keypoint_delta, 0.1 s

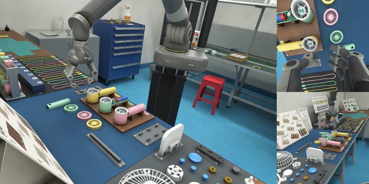R -229 396 889, 1 100 -1, -85 0 -52, 36, tips 0 -31 175, 30 29 178, 0 29 178, -30 29 178. Base. Camera 502, 5 42 91, 99 -12 0

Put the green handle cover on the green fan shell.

R490500495499500490500500509t500500500i500500500m500500500r500500500 B500500500
